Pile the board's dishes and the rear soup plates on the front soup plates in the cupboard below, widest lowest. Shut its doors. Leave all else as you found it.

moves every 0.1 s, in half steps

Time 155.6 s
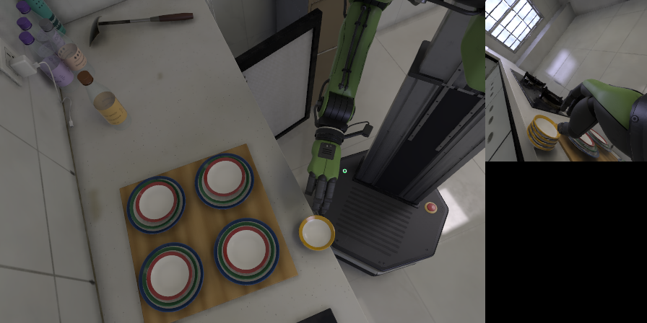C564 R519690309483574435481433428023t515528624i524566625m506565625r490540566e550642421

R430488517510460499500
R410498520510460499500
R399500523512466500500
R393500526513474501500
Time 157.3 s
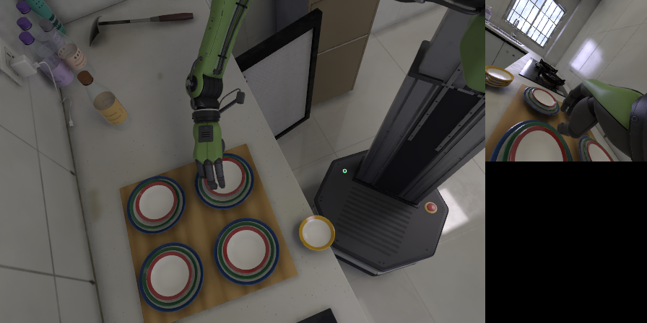C564 R461689324501588453502453412023t515528624i524566625m506565625r490540566e491610410

R498508487500512500500
R495516472500524500500
R493520459500536500500
R492524454500542500500
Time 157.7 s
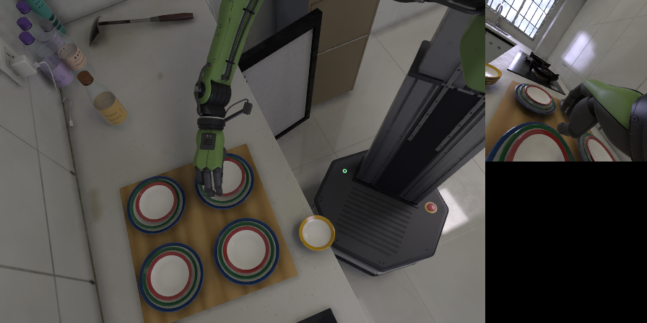C564 R460691320495588453491453412023t515528624i524566625m506565625r490540566e495617411

R493528457500542500500
R491530463500538500500
R495530476500528500500
R499528490500516500500
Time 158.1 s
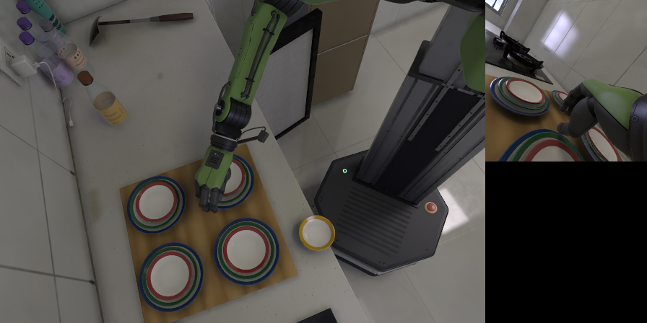C564 R458697312482588457465453419023t515528624i524566625m506565625r490540566e504632409

R501522505
R502512517500496500500
R503508523500492500500
R504508525500490500500
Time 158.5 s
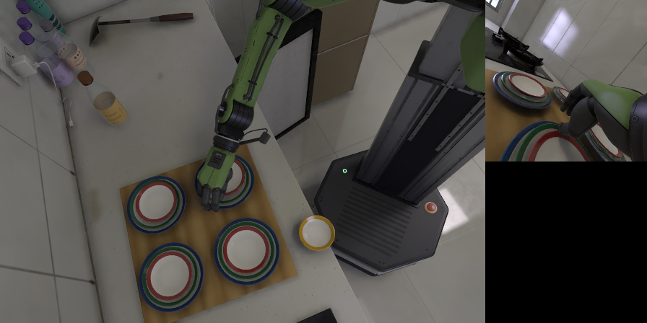C564 R458701314481588457464453419022t515529624i524566625m506565625r490540566e506633409

R504510525500492500500
R504508525500492500500
R503488518500484500500t500498501
R503462511500476500500t500497501
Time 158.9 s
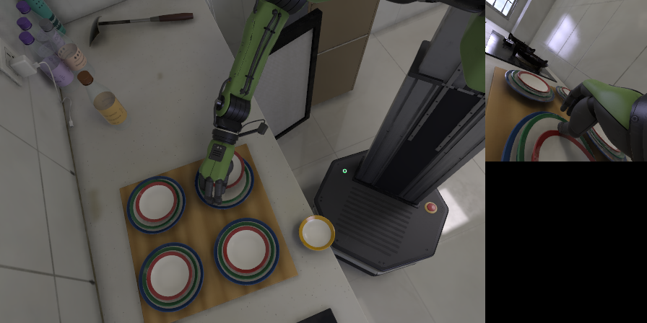C564 R459701319485588455471453417022t515529624i524566625m506565625r490540566e504629411

R503452518499464502500
R509456537497454501500t501500500
R511466557496452500500t500501500
R513472570494454499500
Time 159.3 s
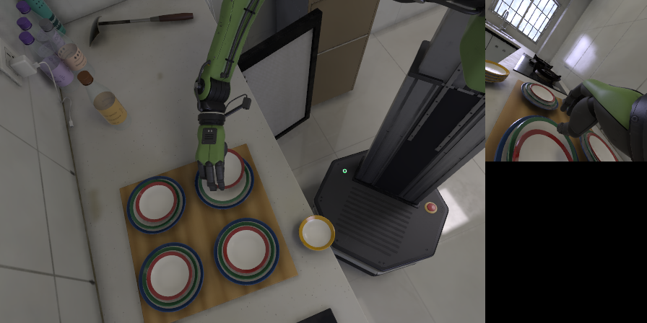C564 R460693325496588452494452413023t515527625i524566625m506565625r490540566e494614412

R515482582492460498500
R516490592492468498500
R514494584494476499500
R512496567496484500500
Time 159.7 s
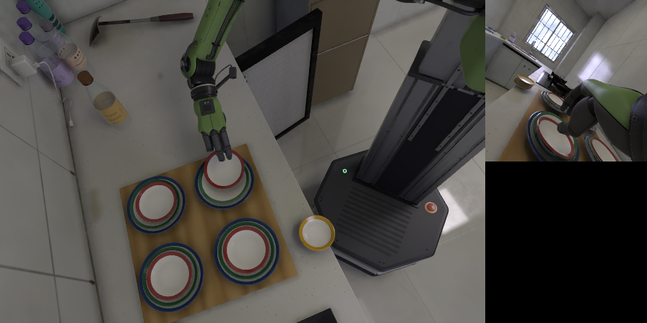C564 R464689345512585448518447417022t515528625i524566625m506565625r490540566e492609412

R509498537497492498500
R505500515
hold
hold
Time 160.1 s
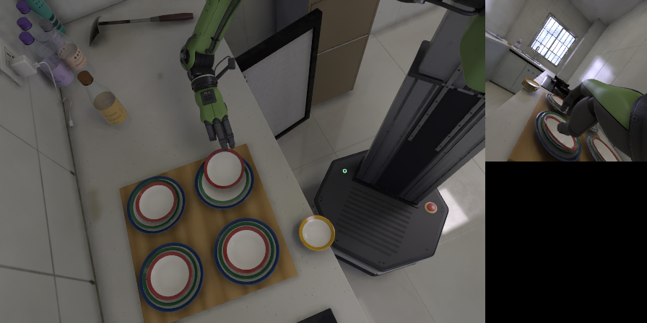C564 R465689350514584447521445419022t515528625i524566625m506565625r490540566e493609413

hold
hold
hold
R499498497
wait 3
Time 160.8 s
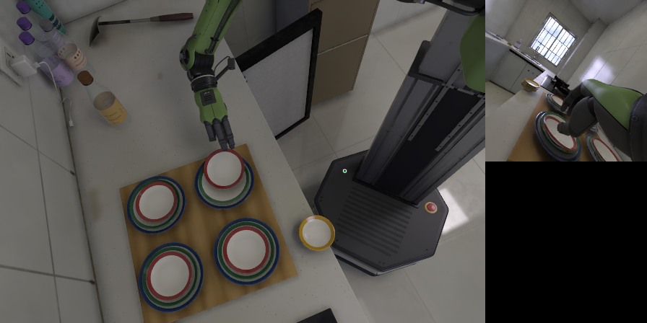C564 R465689349514584447521445419022t515528625i524566625m506565625r490540566e493609413

R496512507491510499500
R492526514483522497500
R493534517479528497500
R492536514480526498500
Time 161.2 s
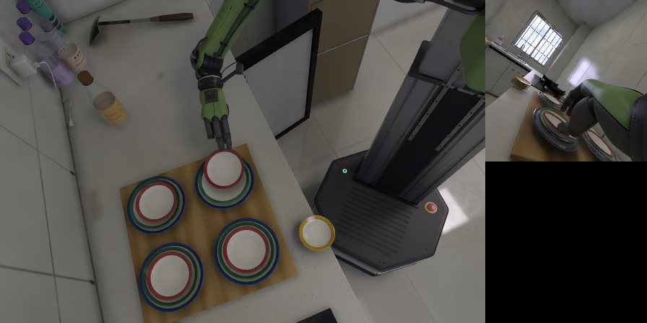C564 R463694352506576436507435424022t515528625i524566625m506565625r490540566e499619414

R494538503484524500500
R494538490488522500500
R499532481496518500500
R502526480500512500500
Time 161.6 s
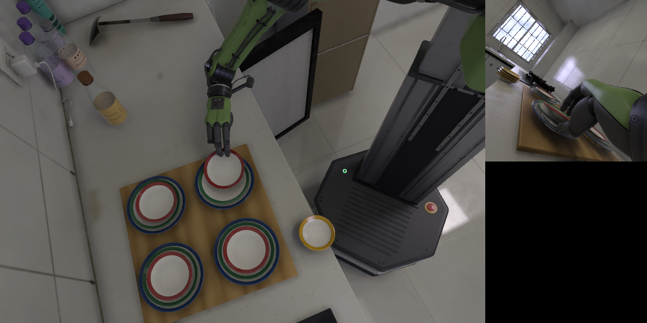C564 R462701349497572431496430428022t515528625i524566625m506565625r490540566e507630412

R501514487
R499504495500502500500t500499500
hold
Rt500501500i500496500m500496500
Ri500495500m500495500
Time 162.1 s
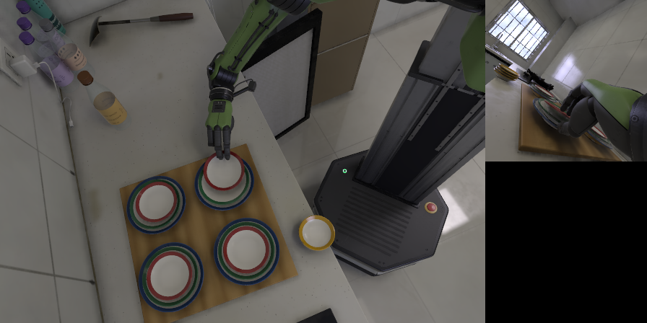C564 R462702349495572431495430428021t515528625i524565625m506565625r490540566e508632411

R501500498m500495500
Ri500495500m500495500
Ri500495500m500495500
Ri500495500m500495500
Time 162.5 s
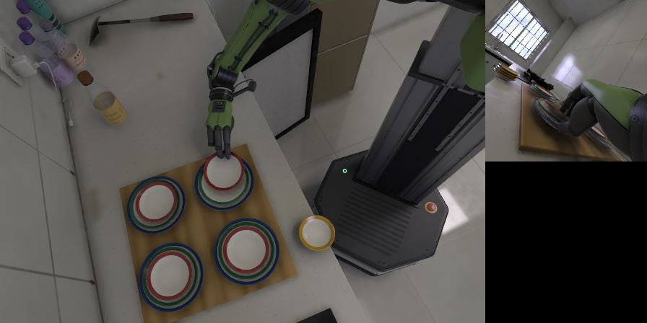C564 R462702349495572431495431428015t515529625i524560625m506559626r490540566e508632411

Ri499495500m500495500
Ri499495500m500499500
R501500498t500503499i499499499m500499499
Rt501512497i499497498m500495497r500500499
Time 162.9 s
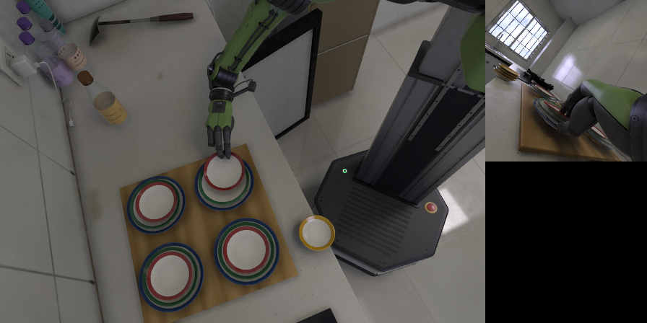C564 R462702348496572431495430428011t515529625i524555626m506556626r490540566e508632411

Rt502523492i498492496m499490494r500500497
Rt501516496i499494498m500493497
Rt501508498r500500497
Ri499496499r500500497
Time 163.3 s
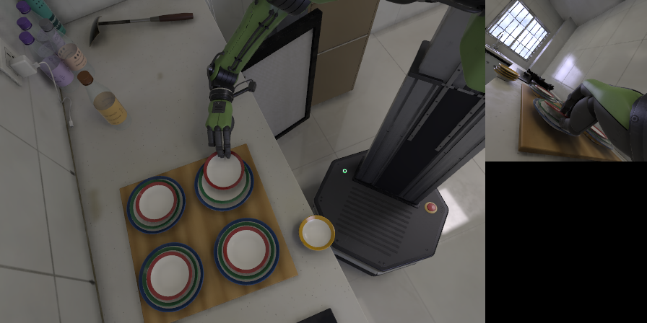C564 R462702348496572431495430428000t516537623i523553624m506552624r490540563e508632411

Rt501510497i499494498m499494498r500501498
Rt501511496i499493497m499493497r500501498
Rt501513496
Rt501514495i498492497m500492496
Rt501515494r500500499
R500498500t501517494i498491497m499491496
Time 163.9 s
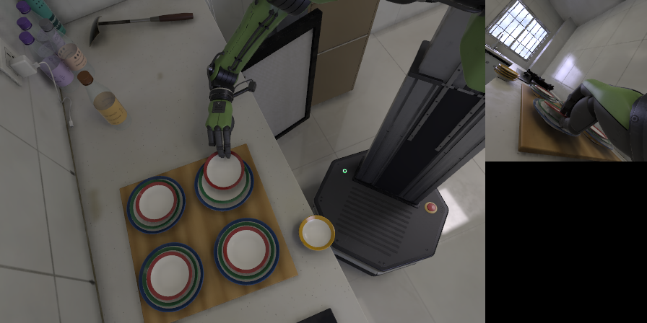C564 R462702348496572430495430428000t516538623i523552625m507552624r490541560e508632411

R500478500490492501500
R502460501478486501500t501519493i498489496m499490495r500501499
R504458509471488502500t502521491i497488495m500489494
R510466519469490501500
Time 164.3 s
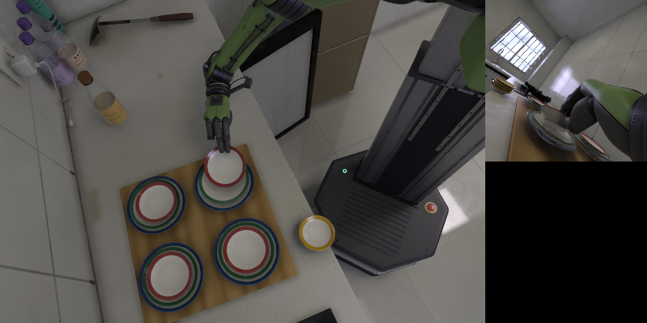C564 R463695349501560420501420440000t516538623i524552625m509551625r490542559e506633409

R521474540480488498500t502522491i496487494m497487493r500500499
R532480560496484500500
R540484578511480502500t502524489i497485493m496486492r500500499
R546484589520478502500
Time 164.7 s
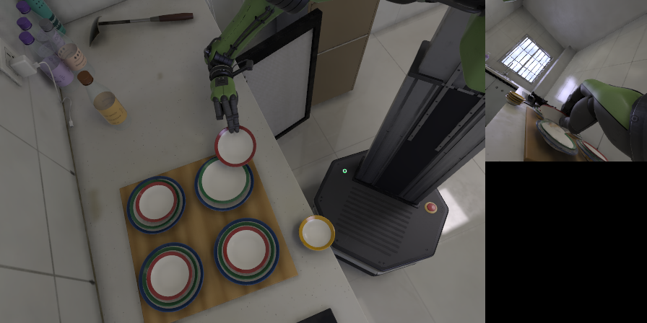C564 R469691361509558419507419442000t516538623i523552625m509551625r490542558e507631412

R549484591523476504500t502526488i497484493r500501499
R548486585523478504500t503527487i494487494m497484490
R540488571519482504500t504529486
R531490555514486504500t505530485i493487493m498483489r500500499
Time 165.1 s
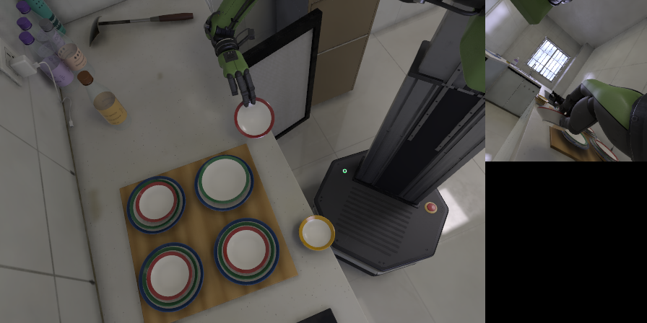C564 R479689381519572433520430431000t515538623i526549625m507552626r490543557e505618420

R516494528506492501500
hold
R501498498
hold
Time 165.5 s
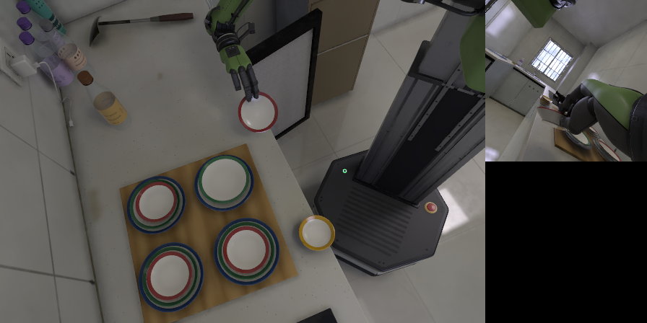C564 R481689383521573435522431431000t515538623i527549624m506552626r490543556e505615421

Rt506531485i493486493m499482488r500500499
hold
R503510499500504500500
R505528499500514500500t507529485i498482491m499484490
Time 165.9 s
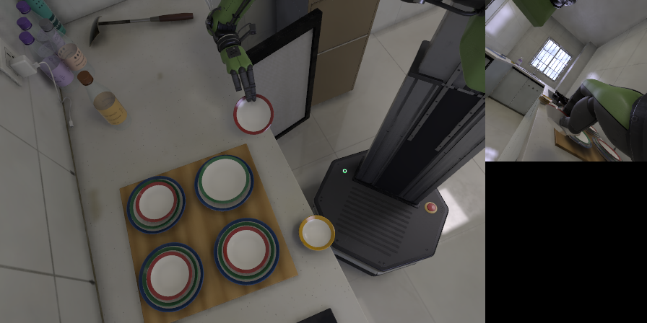C564 R481690383519573434520432430000t516539623i519553625m505549624r490543555e505616421

R506540497500520500500
R507546495500522500500
R508546502500524500500t503529485
R504542516500522500500
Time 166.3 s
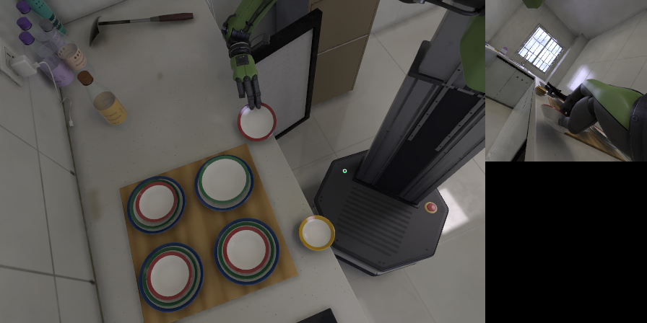C564 R482700383508573432508431428000t517538623i525551625m506550625r490543555e512624422

R504536525500522500500
R506534526500520500500
R508532523500518500500
R508528518502516501500
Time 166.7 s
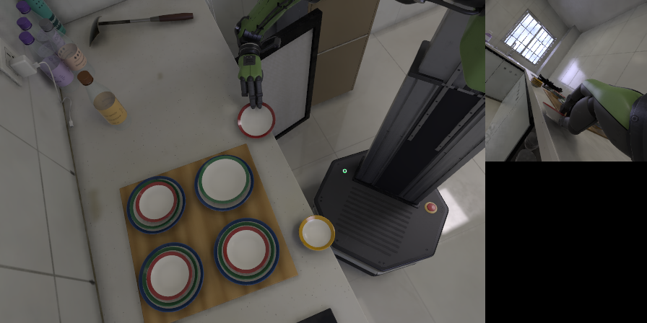C564 R483707389498573431497431427000t517537623i525550625m506550625r490543555e518632419

R506520510502510501500t501517494i497492497m499492496
R502510504t500501500i500501500m500500501
Rt500500499i500503500m500502500
Rt501499499i501504500m500503500
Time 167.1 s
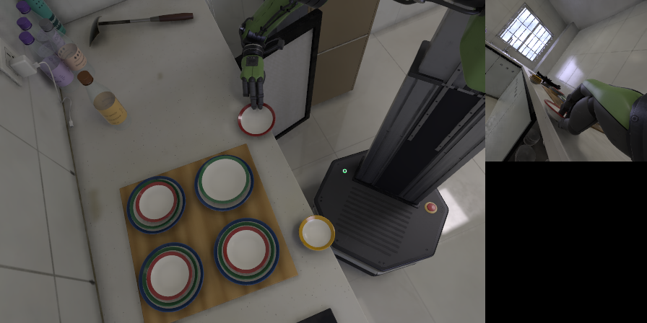C564 R483709390495573432495432427002t517534624i525551625m506551625r490543555e519634418

Rt501498499i501505500m500504499
Rt500496500i500508500m500510500r500499503
Rt499496501i499507501r500499505
Rt498496501i499505501r500499506
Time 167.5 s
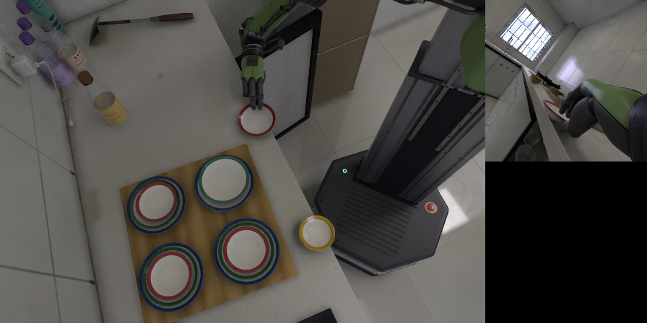C564 R483709390495573432495432427013t517530624i525558625m506559625r490542558e519634418

Rt498498501r500499506
Rt498499500r500499505
Rt498500500r500499504
Rt499501500i499501500
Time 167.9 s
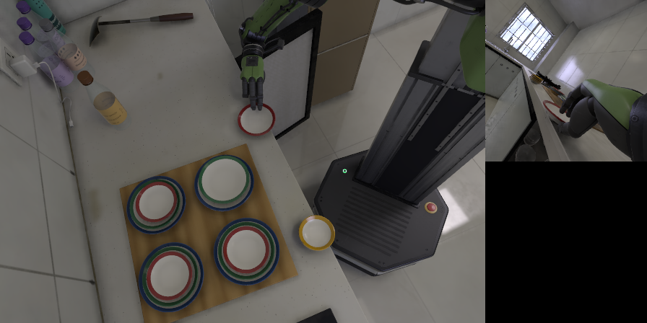C564 R483709390495573432495432427018t514527625i524560625m506561625r490540565e519634418

hold
R500498507t500496500i500505500m500504501
R503496518503500499500t500496499i500505500
R500482523507492500500t500496499m500504500
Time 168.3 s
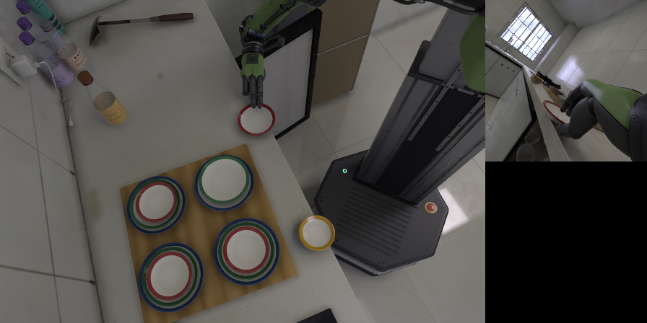C564 R484708392496574433495433426025t514524624i524565625m506565626r490540566e519634418

R489458524512478500500t501501500
R479444497513466501500t501504500
R477444457515458502500
R481458420513460501500
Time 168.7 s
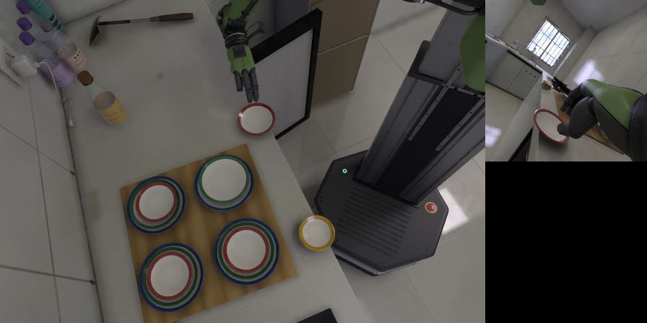C564 R480697388511581442516441421023t515527624i524566625m506566625r490540566e510619423

R488474401511470502500
R490484393508478502500
R491488391506486501500
R492490394
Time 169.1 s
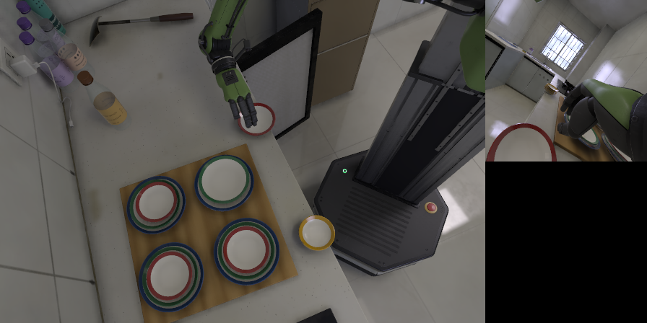C564 R478694365518584450528446420023t515528624i524566625m506566625r490540566e498608419

R490492393502502501500
R490492393502508501500
R491492391502514501500
R493494392502520501500
